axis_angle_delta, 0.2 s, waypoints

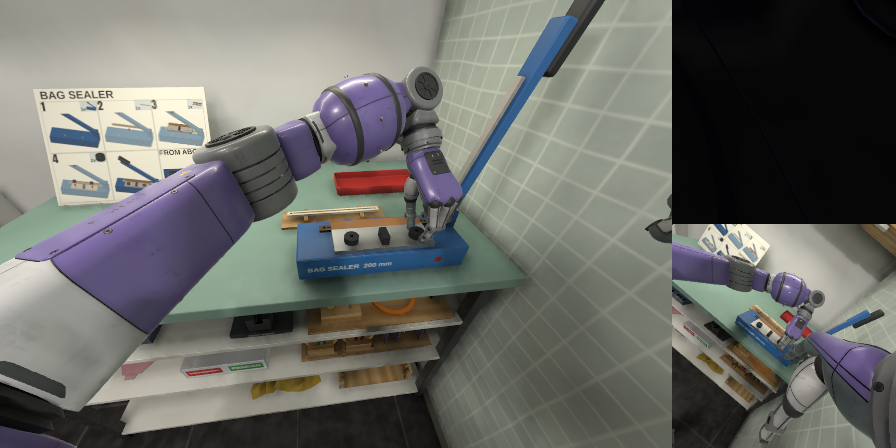R 338 -152 261, 0 0 -100, 80 60 -1, 96, tips 15 -12 123, 21 106 124, 4 106 125, -13 107 122. L 562 12 84, 0 0 -100, 75 66 0, 10, tips 15 -28 124, 15 -63 125, 6 -43 70, -10 -40 62. Base. Head 22 37. Camera 214 32 338, 74 30 -61, 37 -93 0

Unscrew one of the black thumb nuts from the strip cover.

right position: 0.0 0.0 0.0; rotation: -0.03 -0.02 -1.00 0.9; thumb: 0.0 0.0 0.0
left position: 0.1 0.0 0.1; rotation: 0.00 0.00 1.00 46.9; gripper: 0.0; thumb: 0.1 -1.5 -0.4; index: 0.2 1.3 -0.4; middle: 0.0 0.0 -0.5; ring: 0.0 -0.1 -0.4
base: 0.0 0.0 0.0
